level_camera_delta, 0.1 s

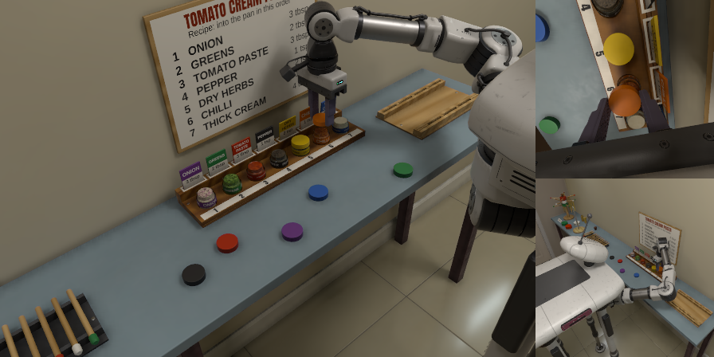R 81 568 913, 0 100 -1, -61 0 79, 41. Base. Camera 1379, -5 63 77, 100 8 0

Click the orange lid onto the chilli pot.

R499505507501500500490 B500500500
